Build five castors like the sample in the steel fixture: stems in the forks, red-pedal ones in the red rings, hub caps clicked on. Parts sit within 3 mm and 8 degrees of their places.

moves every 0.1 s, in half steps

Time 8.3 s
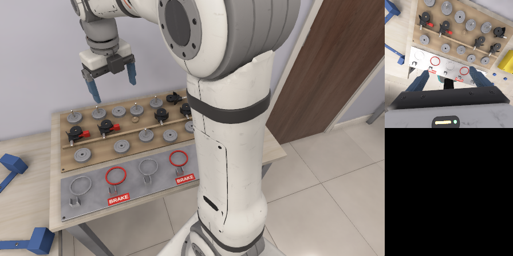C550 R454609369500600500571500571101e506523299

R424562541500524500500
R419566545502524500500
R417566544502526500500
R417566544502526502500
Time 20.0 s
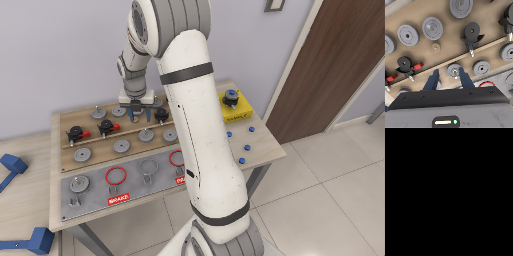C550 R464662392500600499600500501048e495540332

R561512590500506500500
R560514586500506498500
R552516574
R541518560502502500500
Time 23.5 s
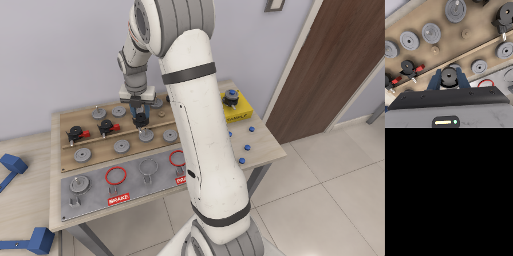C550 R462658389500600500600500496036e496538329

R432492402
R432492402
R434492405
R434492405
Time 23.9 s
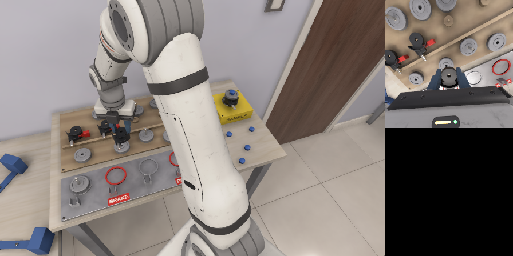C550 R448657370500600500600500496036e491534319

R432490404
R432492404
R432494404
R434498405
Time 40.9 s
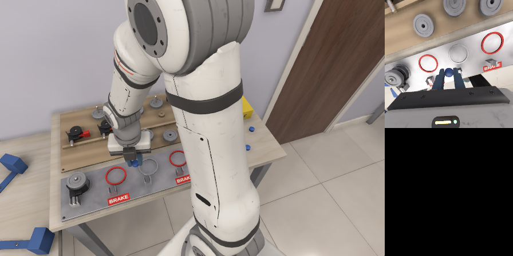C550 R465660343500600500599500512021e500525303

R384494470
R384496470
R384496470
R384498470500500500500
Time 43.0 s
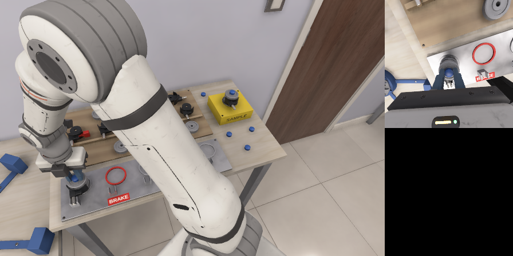C550 R421665331500600500599500512021e474536303

R502508500
R502500500
R502494500
R500492500
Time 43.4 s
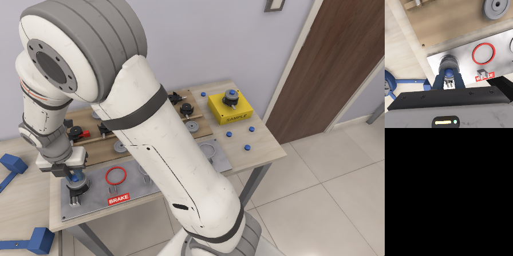C550 R421665332500600500599500512021e475535303

hold
R500496500
hold
hold
hold
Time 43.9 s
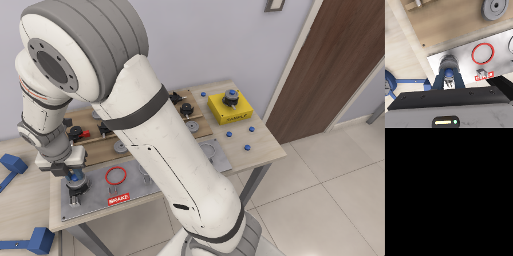C550 R421664332500600500599500512021e475535303

R500506500
R500514500
R500518498
R500518498
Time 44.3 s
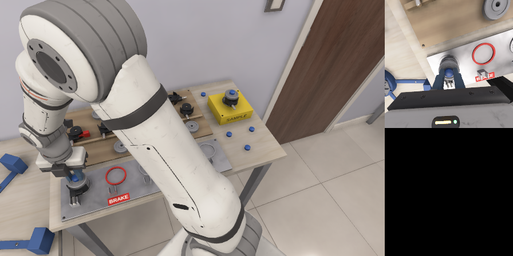C550 R421665332500600500599500512021e474535303

R500520498
R500518498
R500508498
R500500498
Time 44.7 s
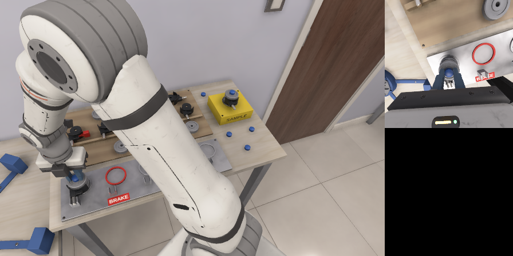C550 R421665332500600500599500512021e474535303

R500494498
R500492500
R500492500
hold
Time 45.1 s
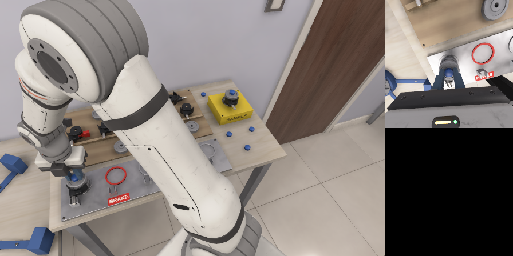C550 R421664332500600500599500512021e475535302

hold
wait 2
R500504500
R500508500500500500512
hold
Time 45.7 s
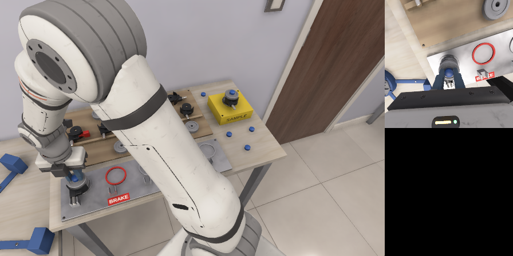C550 R421665332500600500599500512021e474535303

R502502500
hold
hold
hold
R500480500500500500535
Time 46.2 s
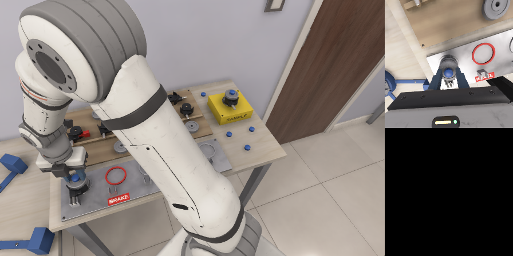C550 R421666332500600500599500512033e474535303

R499458506
R498440528
R496440556
R493454582
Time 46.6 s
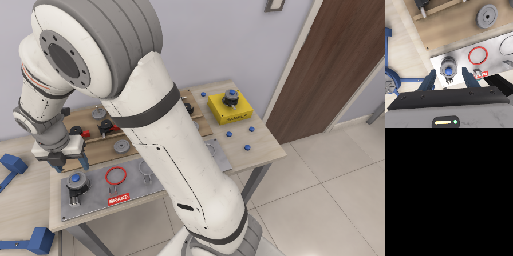C550 R421655337500600500599500512068e479533303

R492474598
R493492605
R494502607
R493508605
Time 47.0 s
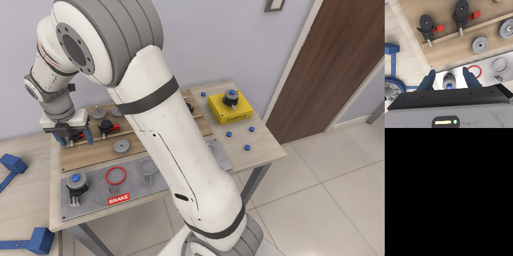C550 R420652357500600499599500512068e478537312

R493512605
R493514605
R492516607
R495516605
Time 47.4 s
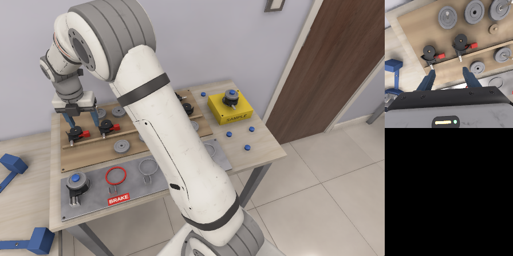C550 R419655379500600499599500512068e474545324

R495516605
R493518605
R493520601
R494522587
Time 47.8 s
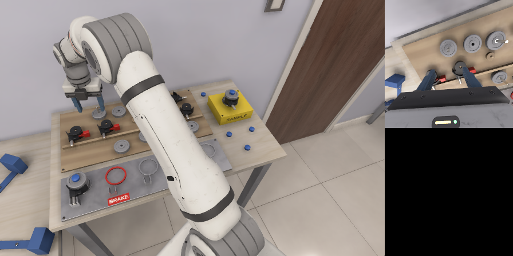C550 R417659400500600499599500512068e471558337

R496522567
R496518538
R498514518
R499508504
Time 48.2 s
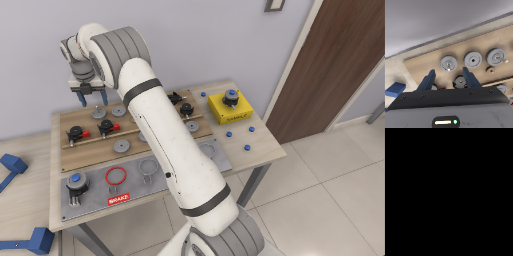C550 R417663409500600499599500512068e470566343

hold
R500500500
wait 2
R500524500
R500548498
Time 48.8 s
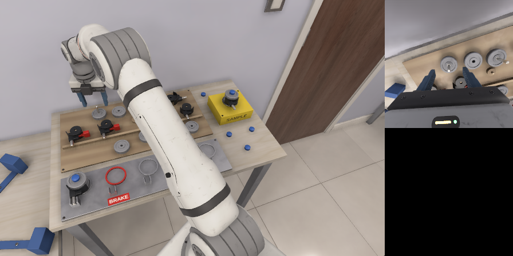C550 R417664410500600500599500512068e469566343

R500558498
R500548500
R500534498
R500522500
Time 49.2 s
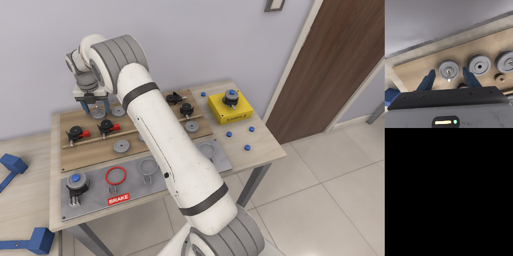C550 R417675409500600500599500512068e468571345

R500510500
hold
hold
R500498500500500500476
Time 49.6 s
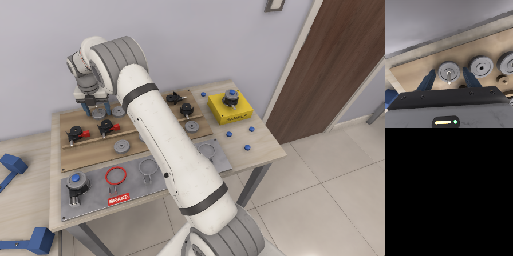C550 R417676409500600500599500512068e467572346

hold
hold
hold
hold
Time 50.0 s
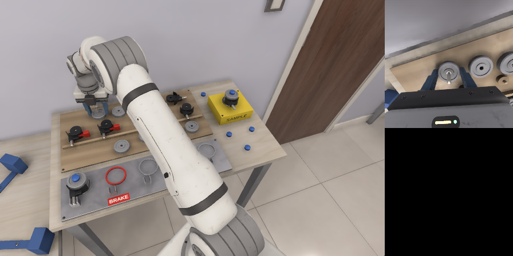C550 R417676409500600500599500512054e467572346

hold
R501478496500500500490
R504456493
R512432474
R525430450
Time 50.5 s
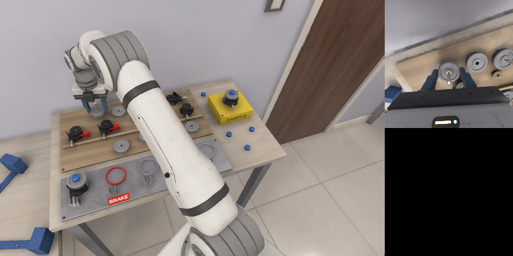C550 R417670408500600500599500512054e469566343

R536446424
R544472407
R547492400
R548500398
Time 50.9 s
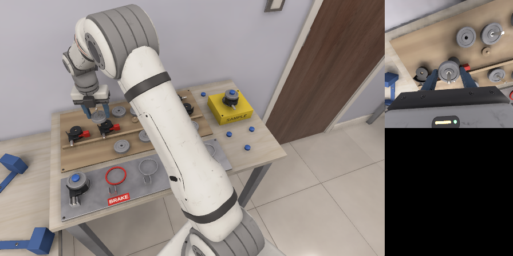C550 R424662393500600500599500512054e475550331

R548502396
R548502396
R548502396
R548502398
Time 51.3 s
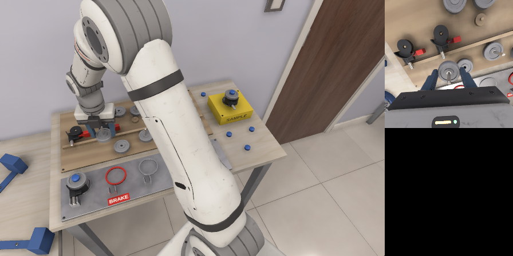C550 R435662369500600500599500512054e481539320

R548504398
R547506400
R540510414
R530514435
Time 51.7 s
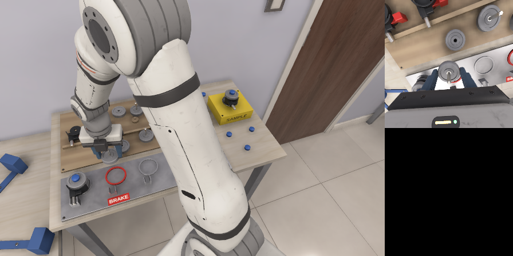C550 R444663349500600501599500512054e487532310

R516516462
R508514483
hold
hold
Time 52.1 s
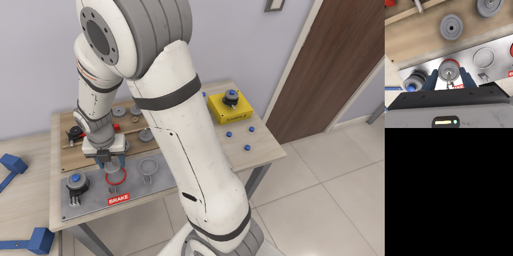C550 R446666344500600500599500512054e486531309

hold
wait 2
R504518489
R507536477
R506542479
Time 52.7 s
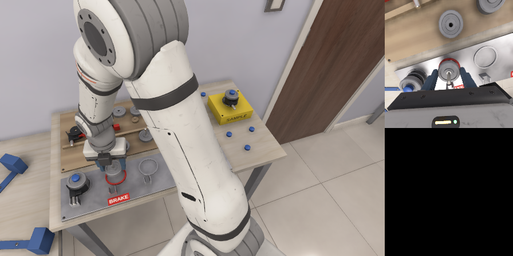C550 R447668343500600500599500512054e485532309

R502532492
R500522500
R500518500
R500510500
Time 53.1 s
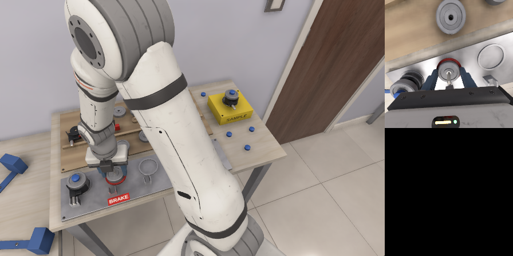C550 R447675341500600500599500512054e481535312

hold
hold
R500502500500500500512
hold
hold
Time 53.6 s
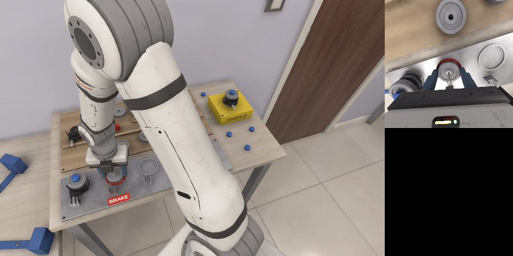C550 R447675341500600500599500512057e481535312

hold
hold
hold
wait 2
R500478502500500500482
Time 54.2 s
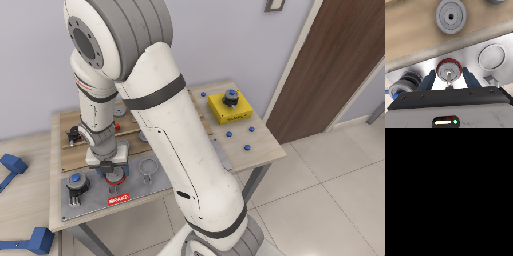C550 R447676341500600500599500512066e481535312

R495454505
R477436524500502502500
R457436542500506500500
R436458564500508500500
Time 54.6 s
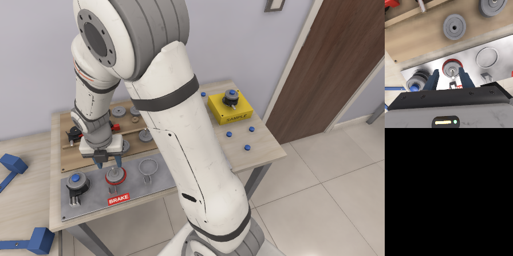C550 R443665345500600500599500510048e485532309

R423484576500508500500
R417500583500508500500
R415504585500508500500
R416504583500508500500
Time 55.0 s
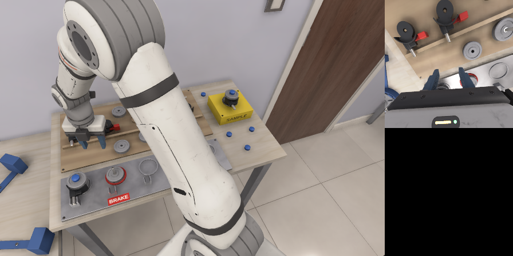C550 R429663359500600500600500505048e477539317

R416506583502508500500
R416506583502508500500
R418508579502508500500
R431512569
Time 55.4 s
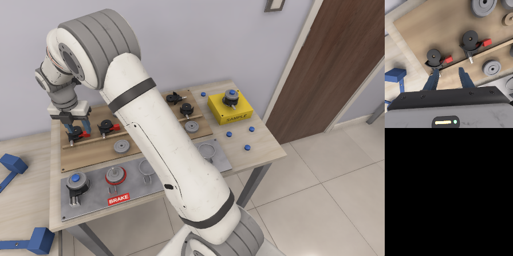C550 R412664376501600500600499500048e467553327

R446516554500504502500
R466516534
R485514515
R495508503
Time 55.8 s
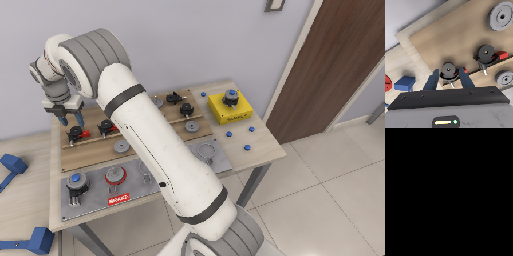C550 R402667386500600499600500497048e462562332

R500504500502500500500
hold
hold
hold
R500518500
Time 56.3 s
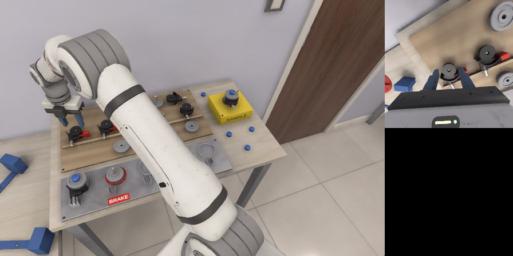C550 R402668386500600500600500497048e462562332

R500534502
R502538502
R500524502
R502510498
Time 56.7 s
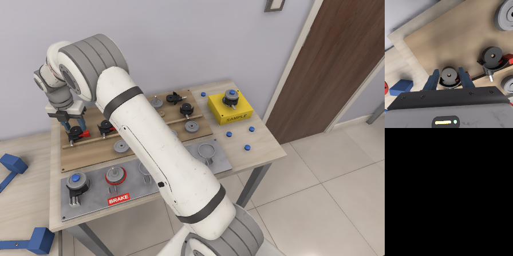C550 R402674387500600500600500497048e460565333

R500502498
hold
R500498500500500500477
hold
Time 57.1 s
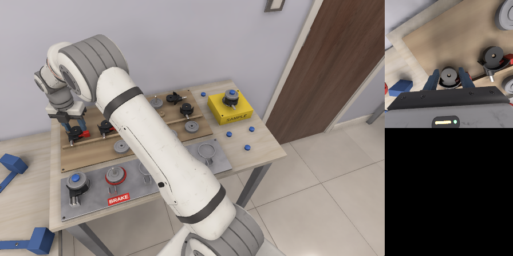C550 R402674386500600500600500497048e460565333

hold
R500500500
hold
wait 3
R500480500
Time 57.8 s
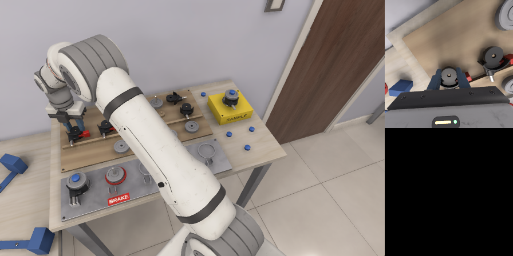C550 R402674386500600500600500497036e460565333

R505458495
R526448475
R551456451
R569466435
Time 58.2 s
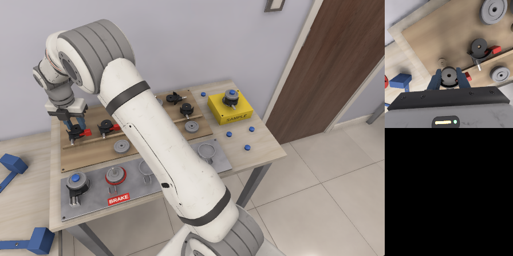C550 R407666382500600500600500497036e465556329

R576472428
R579478424
R579480424
R579480424
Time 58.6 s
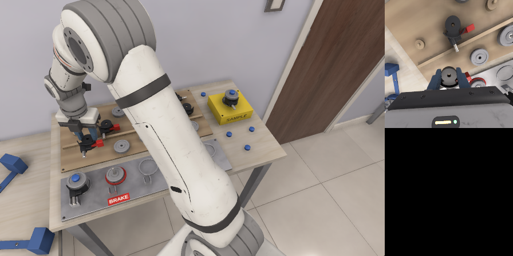C550 R424661365500600501600500497036e475542319

R579482426
R579484426
R577488426
R571494431
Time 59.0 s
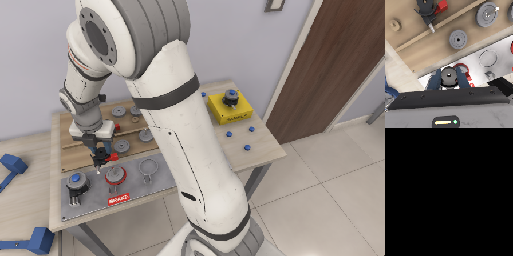C550 R440658350500600500600500497036e486532309

R561502441
R541512461
R523520478
R508522491
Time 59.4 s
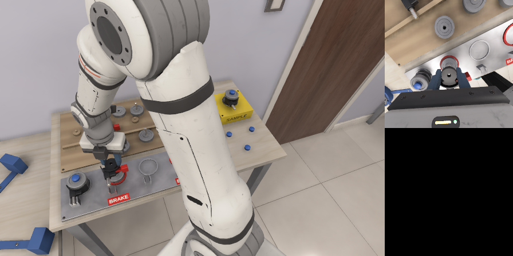C550 R447661343500600500600500497036e490528305

R502518498
R500516500
R500514500
hold
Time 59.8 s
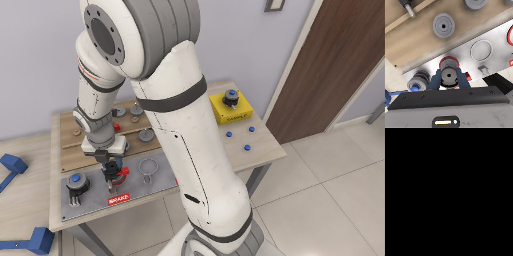C550 R447664343500600500600500497036e488530307

hold
hold
R500512500
R500526500
R500534500
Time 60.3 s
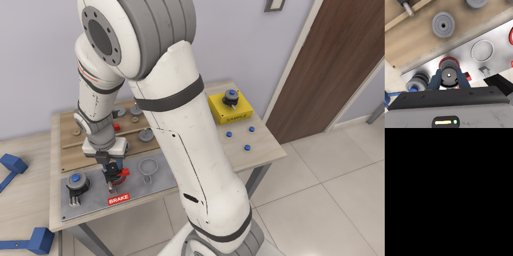C550 R447666343500600500600500497036e487531308

R500532500
R500526500
R500518500
R500510500
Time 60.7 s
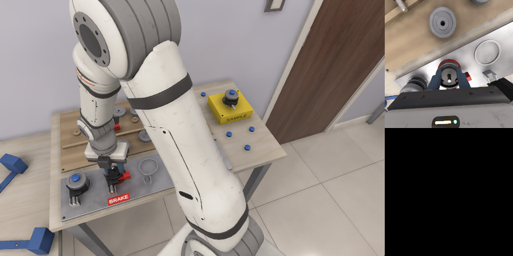C550 R447672343500600500600500497036e483534311

hold
hold
R500502500500500500512
hold
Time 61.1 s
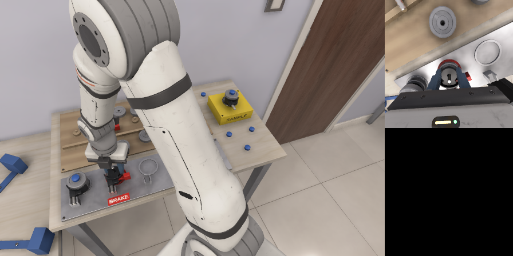C550 R447672343500600500600500497041e483534311

hold
hold
hold
hold
R500478500
